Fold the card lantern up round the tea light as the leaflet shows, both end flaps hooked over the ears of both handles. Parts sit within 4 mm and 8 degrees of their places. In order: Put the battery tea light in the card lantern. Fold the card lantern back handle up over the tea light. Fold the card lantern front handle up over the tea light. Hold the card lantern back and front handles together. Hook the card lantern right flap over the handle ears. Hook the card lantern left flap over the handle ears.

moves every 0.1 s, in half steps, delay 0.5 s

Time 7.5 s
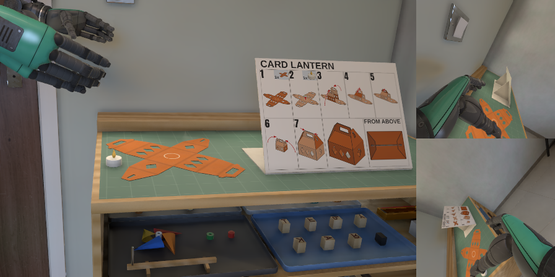C517 R448516413532526591584538460096t515488623i521606624m504606625r487607622l472604602e332523365 L423518536571541443433512426096t515512623i521394624m504394625r487393622l472396602e298544535

hold
B501497500
B502490499
B504481498
B506471497
B509461497
B511453496
B512447495
B512442494
B513438494
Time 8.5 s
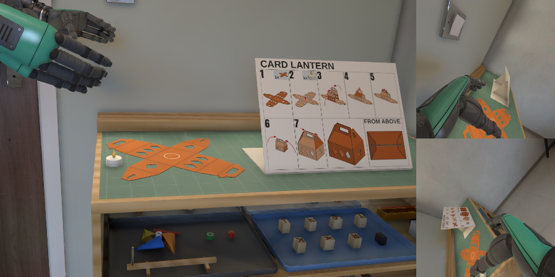C517 R450515407532526591584537460096t515488623i521606624m504606625r487607622l472604602e335523359 L426518530571541442433512427096t515512623i521394624m504394625r487393622l472396602e302544529

B514436494
B514436495
B513439495
B513443495
B512448495
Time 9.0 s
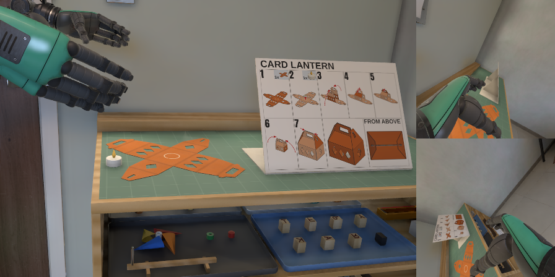C517 R465516377534526590583537458096t515488623i521606624m504606625r487607622l472604602e347523335 L443518501569541441432512428096t515512623i521394624m504394625r487393622l472396602e317544505

B510455496
B508463497
B506472497
B504482498
hold
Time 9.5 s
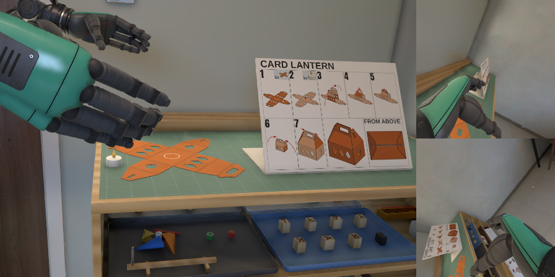C517 R479516348535526590582538457096t515488623i521606624m504606625r487607622l472604602e360523308 L459518472568541440430512429096t515512623i521394624m504394625r487393622l472396602e333544479

hold
hold
hold
hold
hold
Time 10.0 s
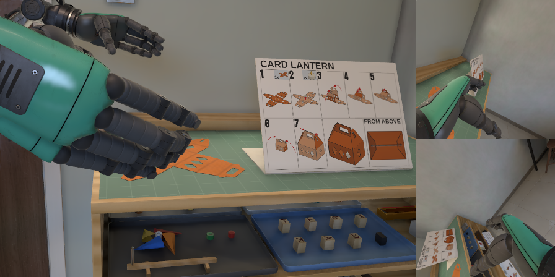C517 R483516337536526590582538456096t515488623i521606624m504606625r487607622l472604602e365523296 L464518462568542439430512430096t515512623i521394624m504394625r487393622l472396602e340544468

hold
hold
hold
R500504502e502508504 L500504502
R500516500e504528512 L500516500e502516494
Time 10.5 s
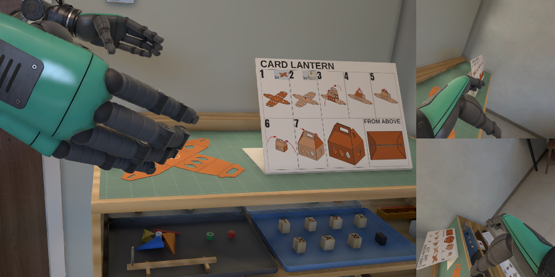C517 R483516338536526590582538456096t515488623i521606624m504606625r487607622l472604602e365523297 L464518463568541439430512430096t515512623i521394624m504394625r487393622l472396602e339544468

R502532498e504550520 L500532498e502534488
R502546500e506562522 L500546498e502546488
R502554500e504566522 L502556500e500550490
R500554502e502562518 L502554502e500550492
R500550500e502558516 L500552500e502548492
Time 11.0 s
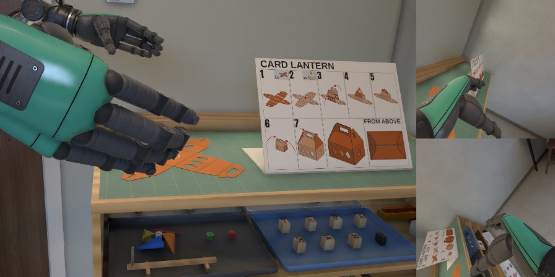C517 R483517339536526590582538456096t515488623i521606624m504606625r487607622l472604602e365525298 L464520463568541439430512430096t515512623i521394624m504394625r487393622l472396602e339545468

R500544500e504554512 L498546500e502548494
R500542500e504554512 L500544500500500502500e504548496
R500544500e504552512 L500542500e504546496
R500542500e504550510 L500542500e504546496
R500542500e504552512 L500544500e502546494
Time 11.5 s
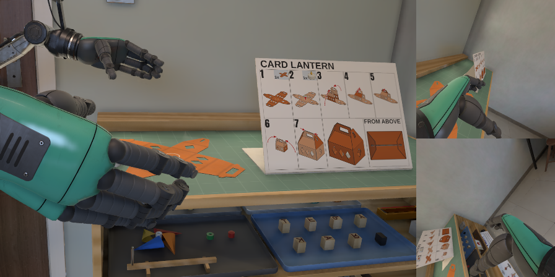C517 R483532339536526589582538456096t515488623i521606624m504606625r487607622l472604602e366540303 L464534463568541439430512430096t515512623i521394624m504394625r487393622l472396602e339556465

R500540500e506552512 L500540500e502546494
R500538500e506552514 L500536500e504546494
R498530500e508550510 L500530500500500498500e508546496
Re510540508 Le508536496
L498502500
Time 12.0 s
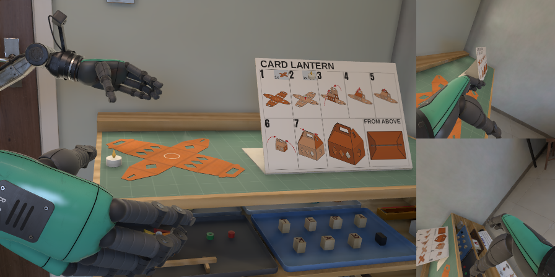C517 R483542339536526589582538456096t515488623i521606624m504606625r487607622l472604602e366554306 L464545463567542439430511430096t515512623i521394624m504394625r487393622l472396602e340568464

hold
hold
hold
hold
L502502500
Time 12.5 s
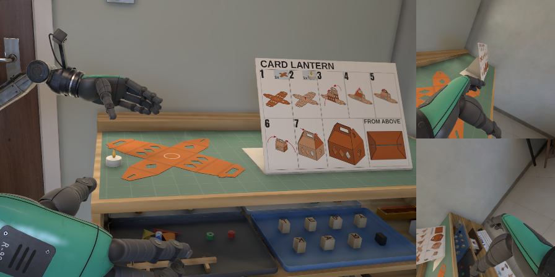C517 R483548339536526589581538456096t515488623i521606624m504606625r487607622l472604602e368564308 L464550463568541439430512430096t515512623i521394624m504394625r487393622l472396602e342578463

Ri499500500m500493500r500499500
Ri497500500m500467494r500480501l501492504
Ri495500500m501445473r501448487l503463506
Rm502451457r502438457l507439486
Ri497500500m502474462r502461448l506449460
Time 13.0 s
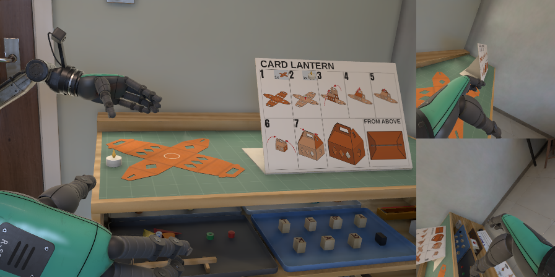C517 R483548339536526590582538456096t515488623i521606624m504606625r487607622l472604602e368564308 L464550463568541439430512430096t515512623i521394624m504394625r487393622l472396602e341577463

Rm501493480r502488463l504476456
Rm500498493r501499488l500497472
Rm500500495r500500498l500500492
Rr500500497l500500496
Rr500500498 Li499500500m500507500r500502500
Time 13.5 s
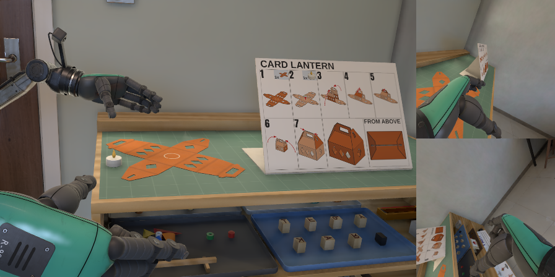C517 R483548339536526590582538456072t515488623i516604624m506545584r489540582l478542588e368564308 L464550463568541439430512430096t515512623i521394624m504394625r487393622l472396602e341577463

Rr500500498 Li497500500m500533494r500520501l501508504
Li495500500m501555473r501551487l503537506
Lm502549457r502561457l507561486
Li497500500m502525462r502540448l506552460
Lm501507480r502513465l504524456
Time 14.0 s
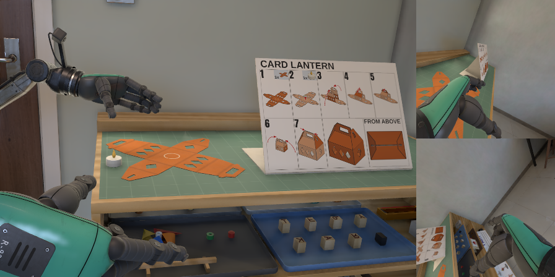C517 R483548339536526590582538456072t515488623i515605624m506544575r490540567l478539560e368564308 L464550463568541439430512430096t515512623i520394624m504399625r487395622l472396602e341577463

Lm500502493r501501488l500503475
Lm500501495l500500492
R500500508t500503501i500493502 L500500500500502500500t500498501i500507502r500499496l500499495
R498506542496496498500t500508501i500487501 L500496506502514506500t500492501i500512501e508494558
R494510582492490494500t500511501i500485501 L500494514506526512500t500488501i500515498
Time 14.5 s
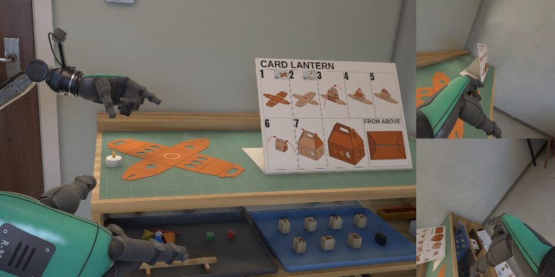C517 R483548339536526590582538456072t515488623i515605624m506544575r490540567l478539559e368564308 L464550463568541439430512430072t515512623i515395624m506456580r490460572l479462571e341577463

R493514606490488494500t500512501i500489500 L500492522508534516500t500487501i500511494
R493512610492488494500t500512500i500495500 L502492522508536516500i500511487
R493512606492488494500t500511500i500495500 L502492518508536516500i501511485
R491514606492488494500t500504500i500496500 L500492516508536516500t500499497i501510489
R491514606492488494500t500504500i500496500 L500492516506536518500t500495493i501510496
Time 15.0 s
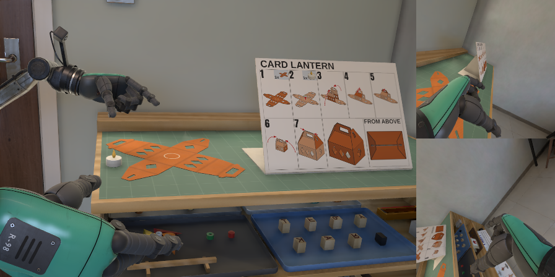C517 R482549346534528590583535458057t515496624i515592625m506544575r490540567l478539559e368565309 L463550463561545434424510436059t515506624i515408625m506457575r490459566l478461559e343576472

R491512608490488494500t500503500i500496500m500500499 L500492518506536518500t501489485i501506499
R493512608490488494500t501517498i501484498m500500497r500501498l501501498 L502492516508536516500t501489484i501505500
R493514606490486494500t500501500i499500500m500499500r500500499l501500500 L502494514508534514500t500491489i500505500
R493514606492486494500i500505500m500500501l500500501 L500496510504522510500t500491495i500504500
R491514606492488494500r500500501 Lt501489499
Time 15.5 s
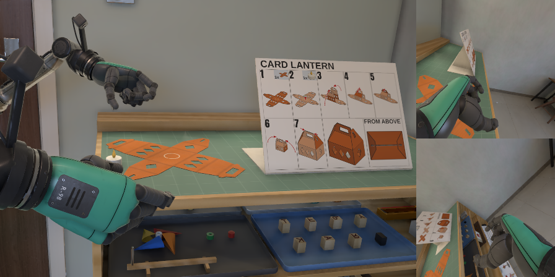C517 R481553373526533591589528464041t515508625i515583626m506544575r490540567l478539559e373568314 L462549468531556423407501463038t516494623i516427608m506457575r490459566l478461559e353569492

R491512606492488494500 Lt500498499i500503499m500500499
R489512606490488494500 Lt501494498i502509496m500500497r500500498l501500498
R483512604488486494500 Lt500499500i500499500m500499500r500501500l501500500
R471512600488484494500 Lt500498500i499497501
R457510594486482492500e520506536 Lt500499501m500500502r500500501
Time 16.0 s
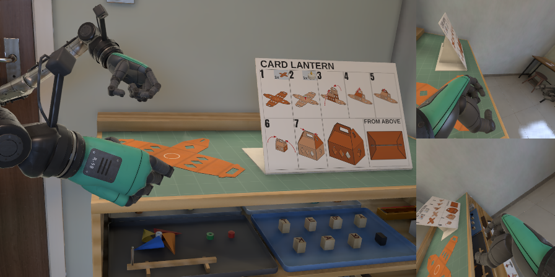C517 R479557401518539590594521473036t515512625i515582625m506544574r490540566l479539560e382573324 L462548471507561421402492485017t517477607i517434608m506457575r490459566l478461559e362562501

R443508590486480490500e516504530 Ll500500501
R437506586484480490500
R435506586484478490500
R435506588484478490500e536494524 L500498500
R437508588484478490500e548490520
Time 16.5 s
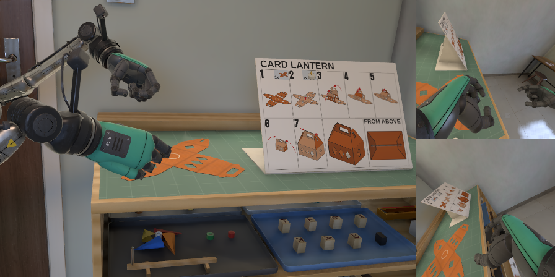C517 R473561426509548588598513483037t515511625i515582625m506544574r490540566l478539560e390576337 L462548471508561421402492484013t517473606i517434607m506456574r490460566l479461559e362562501

R443514584484480490500e556484520
R449524584488480492500e556484524
R464540578492488496500e560480518
R480554572e544484522
R492562568e516492534
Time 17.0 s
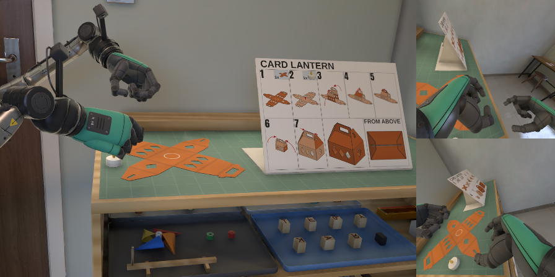C517 R457563448498559581600503500037t515511625i515582625m506544574r490540566l478539560e397575344 L461548471508561421402492484012t517472607i517434607m506457575r490460566l479461560e362562501

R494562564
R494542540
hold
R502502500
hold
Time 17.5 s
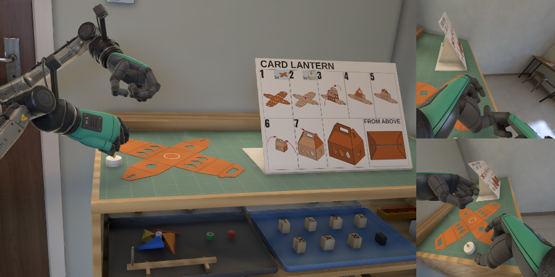C517 R449574468493564576600500509037t515511625i515582625m506544574r490540566l478539560e407572351 L462548471508561421402492484012t517472607i517434607m506457575r490460566l479461560e362562501

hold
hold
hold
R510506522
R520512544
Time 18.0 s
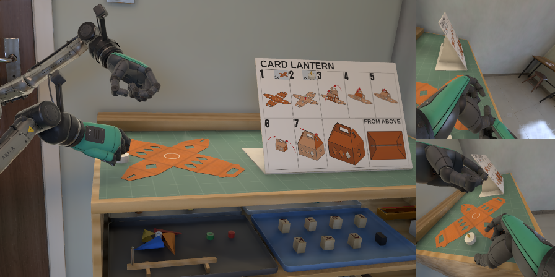C517 R449580473493564576600500509037t515511625i515582625m506544574r490540566l478539560e406572355 L462548471508561421402492484012t517472607i517434607m506457575r490460566l479461560e362562501

R522518556500498498500
R514524552
R506528546e504492538
R500530540e510488532
R496530536e518484526
R496528532e520484522
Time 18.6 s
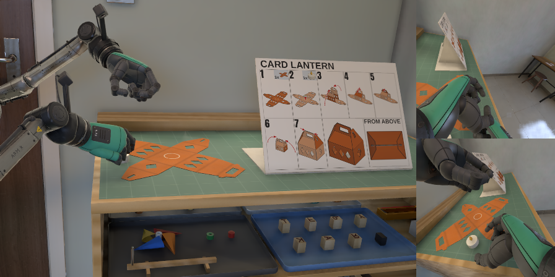C517 R452582481493564576600500510037t515511625i515582625m506544574r490540566l478539560e407571361 L462548471508561421402492484012t517472607i517434607m506457575r490460566l479461560e362562501

R498518522e514490516
Re506496506
hold
hold
hold
